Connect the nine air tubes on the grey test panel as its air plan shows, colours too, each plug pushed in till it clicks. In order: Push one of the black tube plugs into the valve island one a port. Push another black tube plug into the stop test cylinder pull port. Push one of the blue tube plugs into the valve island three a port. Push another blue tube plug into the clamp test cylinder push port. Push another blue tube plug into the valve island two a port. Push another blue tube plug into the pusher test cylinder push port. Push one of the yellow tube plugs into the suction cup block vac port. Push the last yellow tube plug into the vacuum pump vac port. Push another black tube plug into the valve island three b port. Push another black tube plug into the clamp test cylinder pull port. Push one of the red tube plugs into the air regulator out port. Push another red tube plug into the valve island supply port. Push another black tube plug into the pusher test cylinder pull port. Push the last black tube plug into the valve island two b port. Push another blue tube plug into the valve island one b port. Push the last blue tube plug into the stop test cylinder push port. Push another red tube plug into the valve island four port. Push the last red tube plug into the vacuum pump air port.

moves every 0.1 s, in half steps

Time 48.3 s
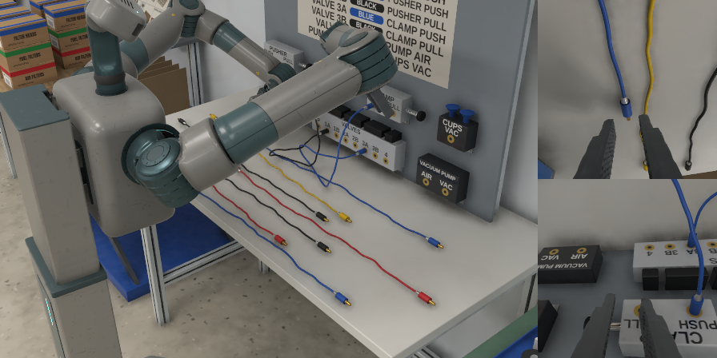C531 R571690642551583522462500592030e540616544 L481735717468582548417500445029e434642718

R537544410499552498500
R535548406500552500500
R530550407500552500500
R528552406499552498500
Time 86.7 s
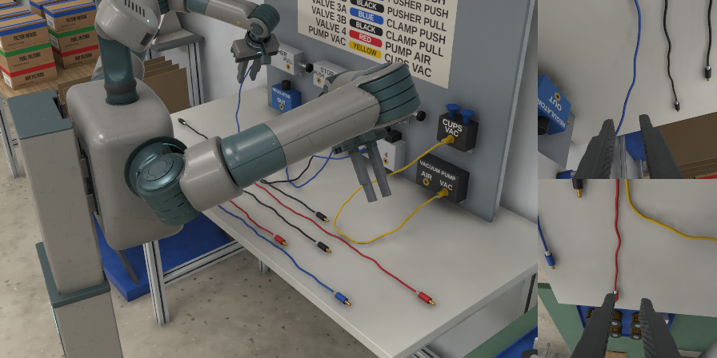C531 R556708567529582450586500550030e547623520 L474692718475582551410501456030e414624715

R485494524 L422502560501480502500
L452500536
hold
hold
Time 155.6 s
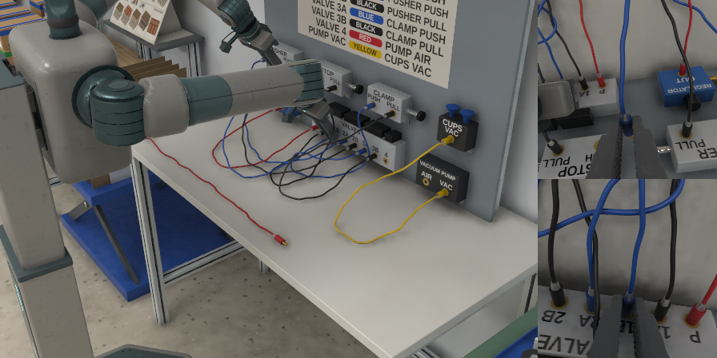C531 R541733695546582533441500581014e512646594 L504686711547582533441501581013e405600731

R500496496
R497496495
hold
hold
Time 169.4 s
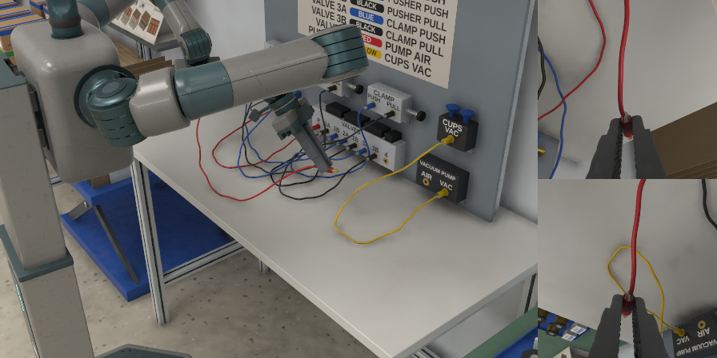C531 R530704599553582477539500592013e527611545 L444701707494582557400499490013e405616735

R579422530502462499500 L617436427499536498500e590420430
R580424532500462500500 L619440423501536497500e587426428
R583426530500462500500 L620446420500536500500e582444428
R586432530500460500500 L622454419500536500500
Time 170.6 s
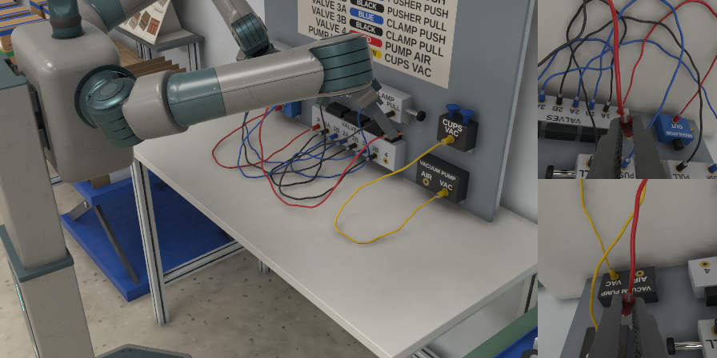C531 R570691609556582514475500597013e525608519 L503684667526582551412499547013e443600701

R516606492502460499500 L617506405499536498500e560534430
R516608495500460500500 L616508404499536498500e558544432
R520606501500462500500 L617510405499536498500
R527604509500464500500 L617512405499536498500
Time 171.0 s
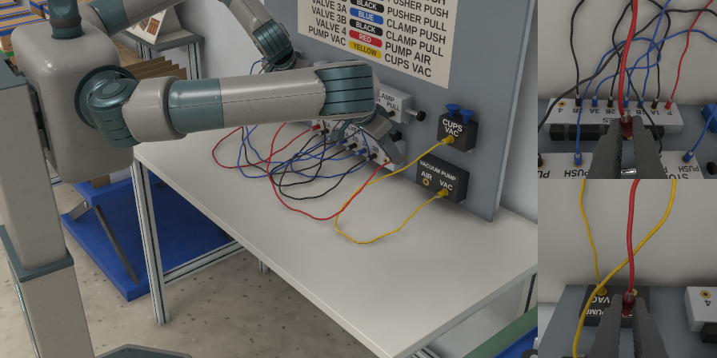C531 R573706608552582525457500590013e526618514 L519685653534582546421499561013e452605689

R534600516502466499500 L619512411500536496500
R541594523502476499500 L625514429500534496500
R546588530 L629516450500532496500
R545574533500494500500 L621518484499524498500
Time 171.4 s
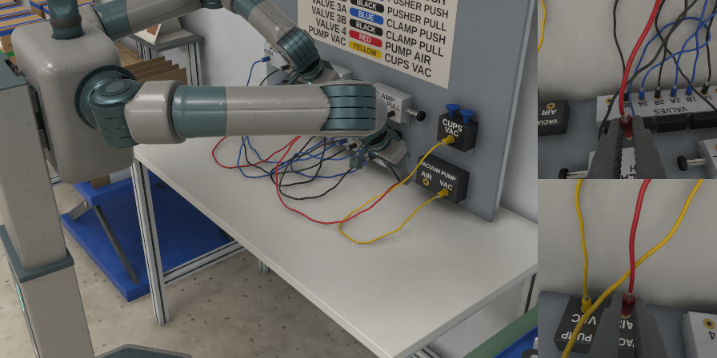C531 R580725611546582534442499581013e528628517 L542688638543582537436499577013e459611677

R539558532e511556550 L603518512
R526534521e504544533 L566512524
L532506517
L508500509501502497500
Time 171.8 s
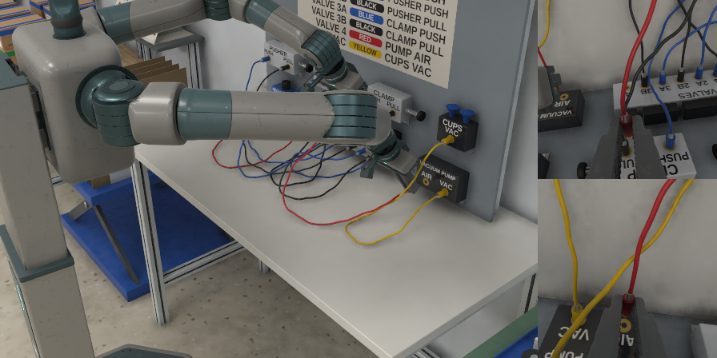C531 R586733615546582534441499581013e529634523 L556690640546582534441500581013e462616672

hold
hold
hold
hold
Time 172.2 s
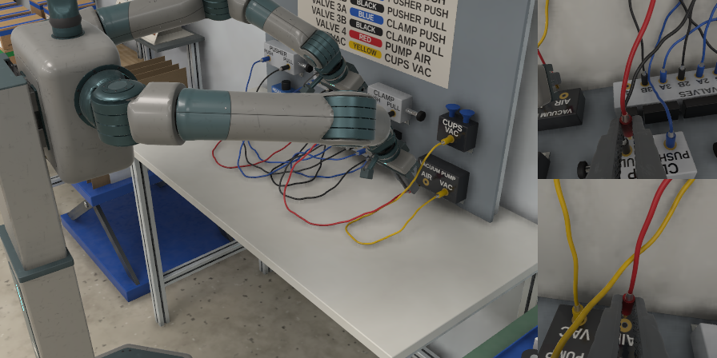C531 R586733615546582534441499581013e529635523 L556690640546582534441500581013e462616672

R497498502
R496498505 L495498503
hold
hold
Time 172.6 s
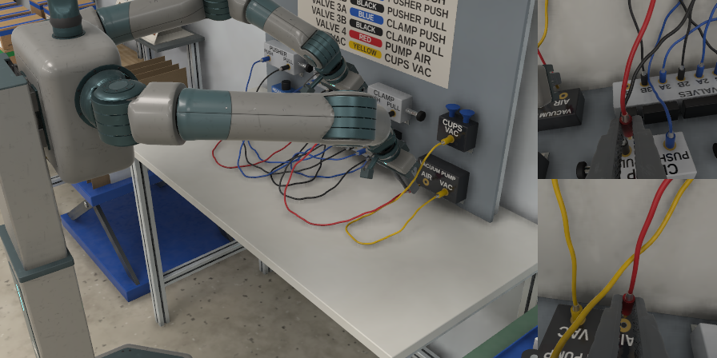C531 R586733616546582534441499581013e529635523 L556691640546582534441500581013e462616673

hold
R496498500 L497498502
hold
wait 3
R508496509
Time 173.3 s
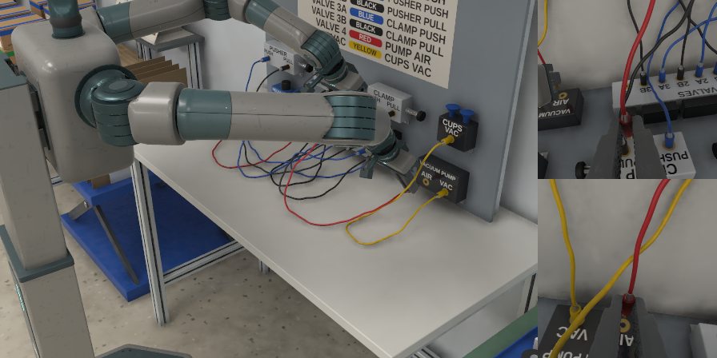C531 R586733616546582534441499581013e529635523 L556691641546582534441500581013e462616673

R518496517
R524496523
R525496520501500497500
R521496518
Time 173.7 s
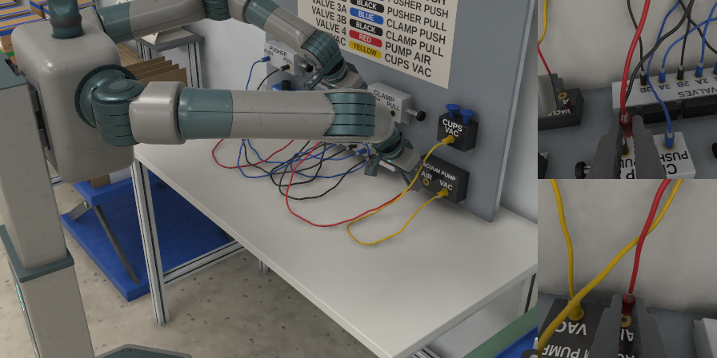C531 R589733618546582534441499581013e529635527 L556691641546582534441500581013e462616673

R521496518
R527496520
R532498527
R531496525
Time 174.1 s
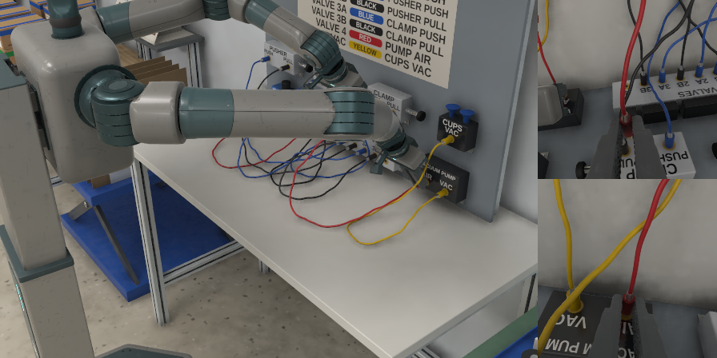C531 R593733621546582535441499581013e530636531 L556691640546582534441500581013e462616673

hold
R508494509
R493494497
R492494495
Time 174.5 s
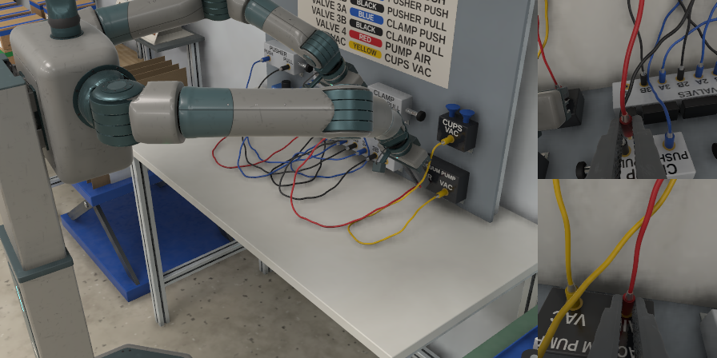C531 R594733622546582534441500581013e530636532 L556691640546582534441500581013e462617673

hold
hold
hold
hold
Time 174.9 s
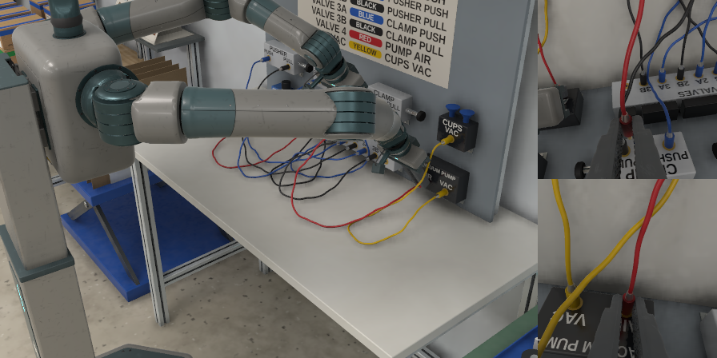C531 R594733622547581534441500581013e530636531 L556691641546582534441500581013e462616673

hold
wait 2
R496496500
hold
hold
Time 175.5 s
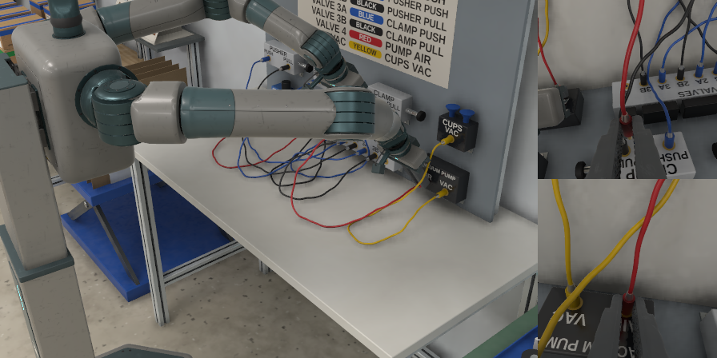C531 R594733622547581535441500581013e530636531 L556691641546582534441500581013e462616673

hold
hold
R496496500
hold
hold
R496496500500500500512
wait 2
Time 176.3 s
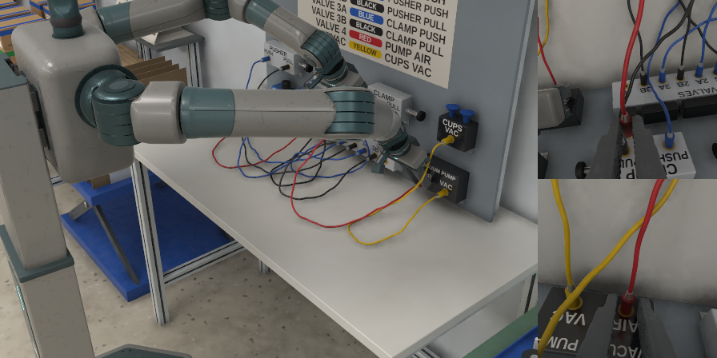C531 R594733622547581535441500581025e530636531 L556691641546582534441500581013e462616673

R497498499
R497498499
R481482489
R459458474
R440432458
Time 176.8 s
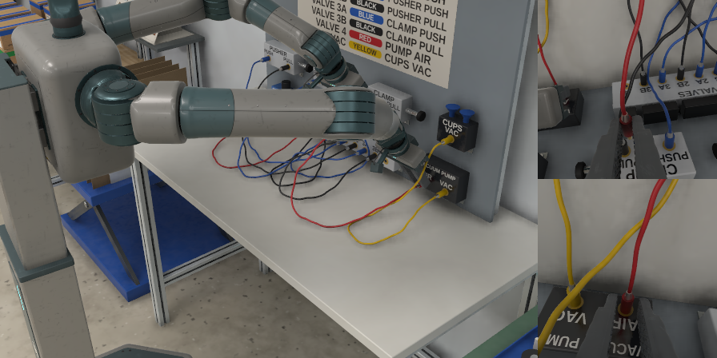C531 R592731621547581535441500581025e529635529 L556691641546582534441500581013e462616673

R426416448498500501505
R420408442
R417406442 L496498500
R417408442 L499522503
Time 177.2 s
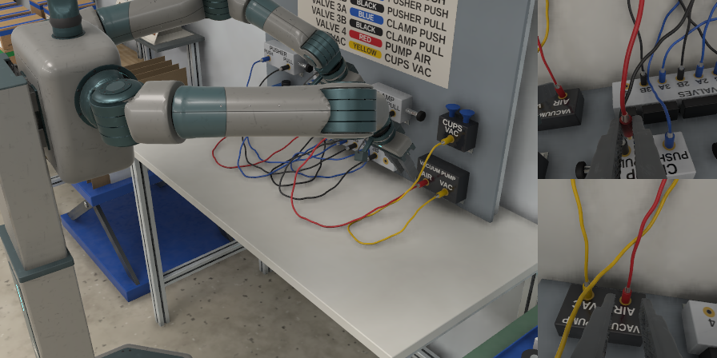C531 R581717612547581534441500581030e527626514 L556691640546582534441500581013e462616673

R417408442e474450419 L500550504
R420414435500504500500e470454417 L500584504
R425426427500510500500 L499604503
R435462411498520501500 L499620503
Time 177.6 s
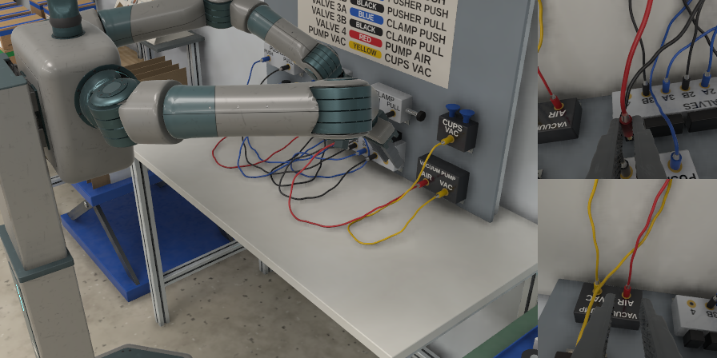C531 R570705603548581534442500581030e522619500 L557699641546582534441500581013e463623672

R448506398498528501500 L501624502
R462536393498530501500 L511624510
R470548402498524501500 L524618518
R479536430498516501500 L533604529
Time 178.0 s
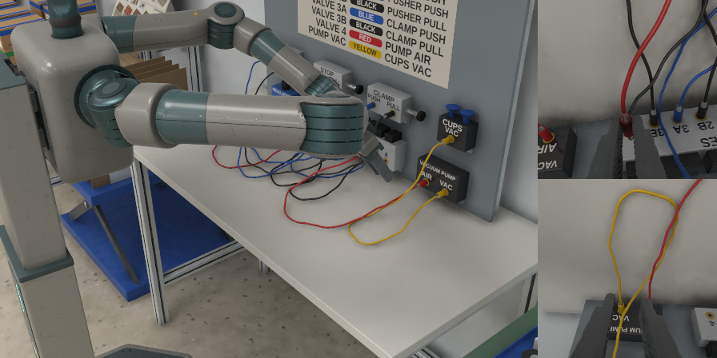C531 R562706585552581526455500589030e518622488 L559722642546582534441499581013e465637669

R485520462 L538582533
L528554525
L515528516
R497498499
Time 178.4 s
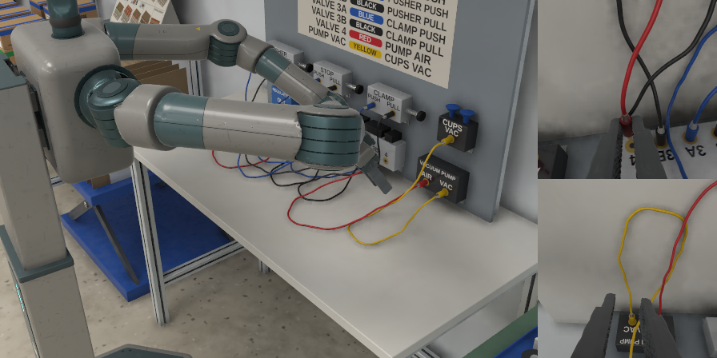C531 R560709581553582524458500591030e517624485 L564733646546582534441500581013e465646665

hold
hold
hold
hold
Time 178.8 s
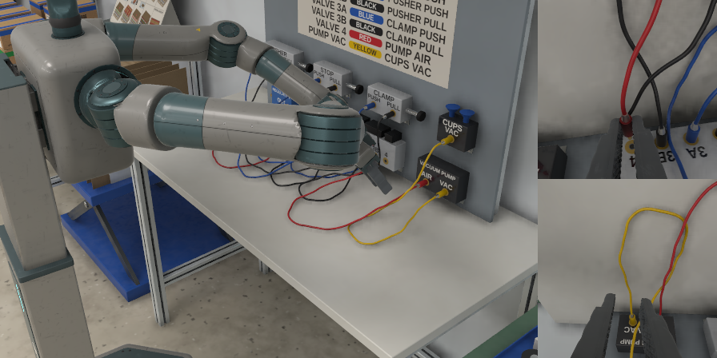C531 R560709580552582524458500591030e516624485 L564733646546582534441500581013e465646665

L508498509
L519498519498500501500
L524498523
L523498521
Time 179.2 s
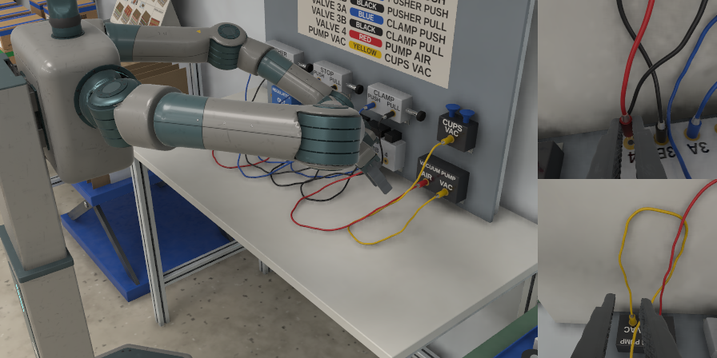C531 R560709580553582524458500591030e516624485 L567733649546582533441500581013e465647664

L521498518
L521498518
L527498523
L535498528
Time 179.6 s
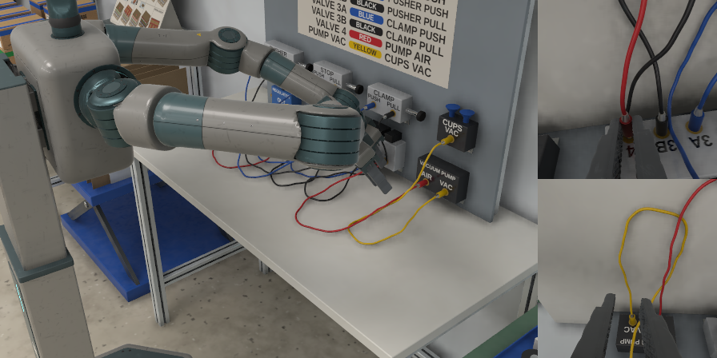C531 R560709580553582524458500591030e517624485 L570733651545583533441500581013e466649661

L532498527
L523498521
L507498510
L497498502
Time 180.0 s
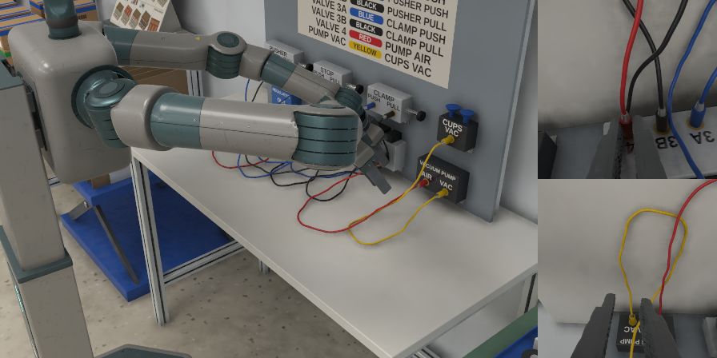C531 R560709580553582524458500591030e516624485 L572733652545583533441500581013e466651657

L494498499
hold
hold
hold
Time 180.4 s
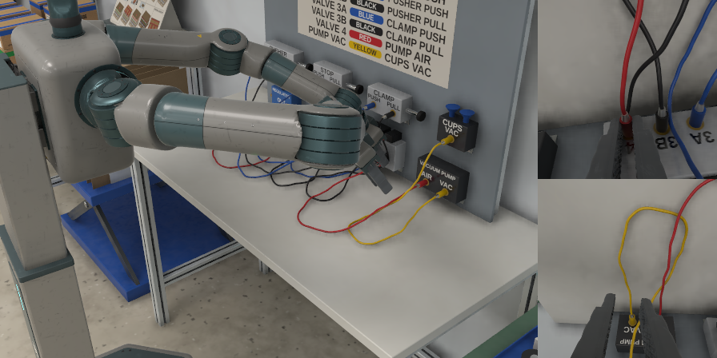C531 R560709581552582524458500591030e517624485 L572733652546582533441500581013e466650660

hold
hold
L496498500500500500512
hold
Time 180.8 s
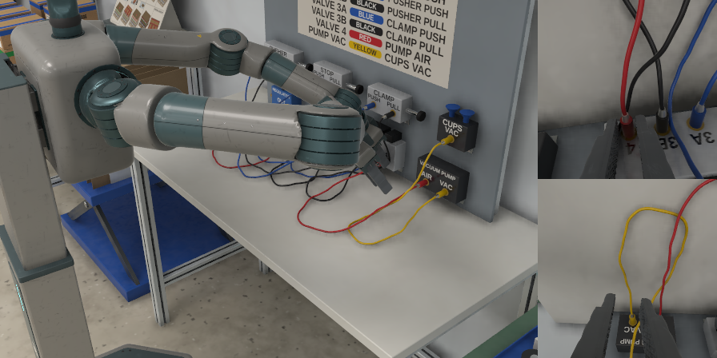C531 R560709580553582524458500591030e517624485 L572733652546582533441500581025e466650660

hold
hold
L488488496
L469466482
L451442468
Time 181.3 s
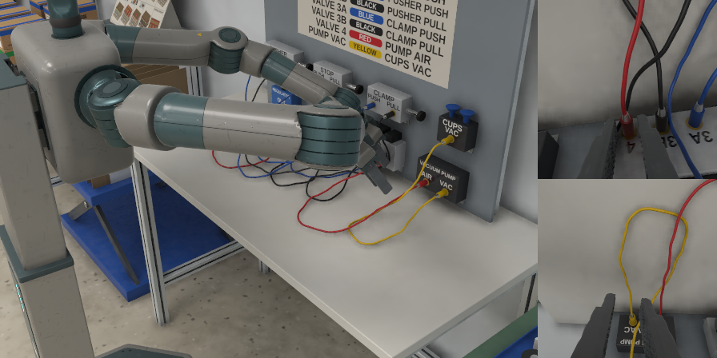C531 R560709580552582524458500591030e517624485 L571733652546582533441500581025e466648662

L432420453
L421410448
L415406443
L414406444
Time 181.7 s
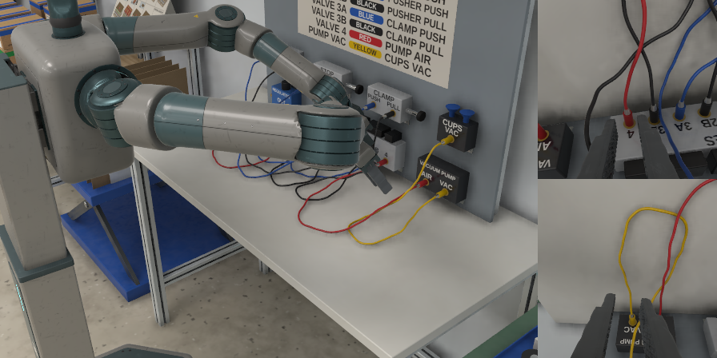C531 R560709580553582524458500591030e516624485 L560719644547582534441500581025e464635670

L413406442
L410412446498496501540
L405420449498488501540
L395448463500480500530
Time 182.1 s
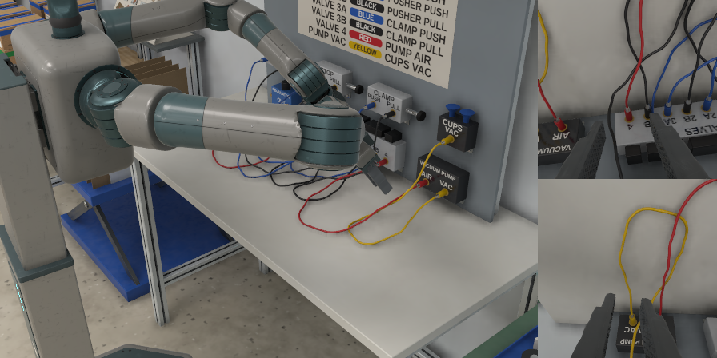C531 R560709580552582524458500591030e516624485 L548707636546582534441500581055e463622674

L384488479501472502500
L382522495501470502500
L390542502501474502500
L413540506500482500500
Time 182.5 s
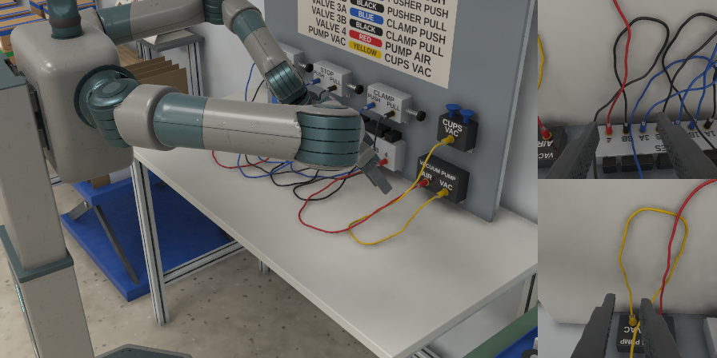C531 R560709580552582524458500591030e517624485 L531705632541582540430501572070e462620674

L446526504
hold
hold
hold
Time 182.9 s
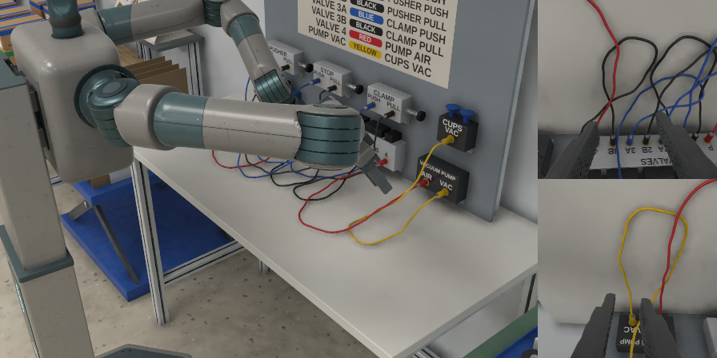C531 R560709580552582524458500591030e517624485 L522709633539582542426501567070e462622675

L496498500
hold
hold
hold
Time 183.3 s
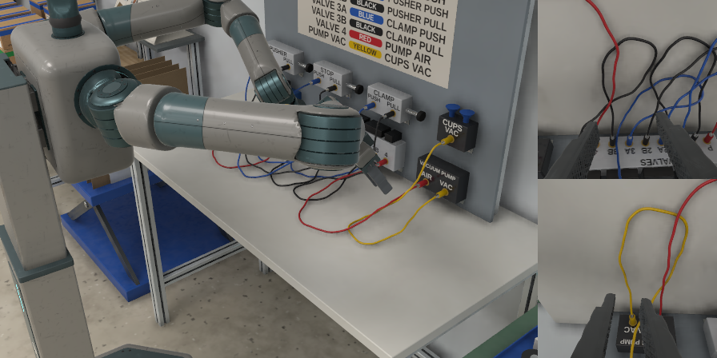C531 R560709580552582524458500591030e516624485 L522709633539582542426500567070e462622675

hold
hold
hold
hold
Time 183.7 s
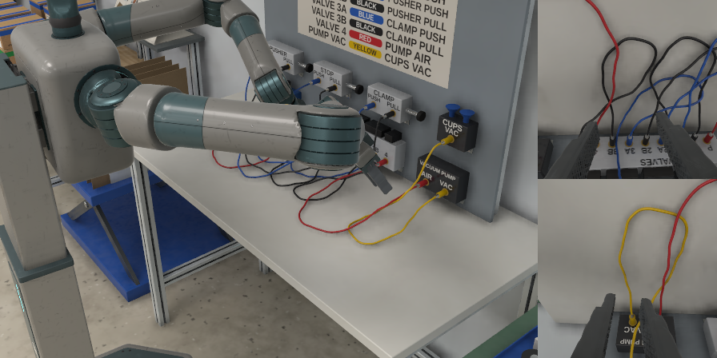C531 R560709580552582524458500591030e517624485 L522709633539582542426500567070e462622675

done
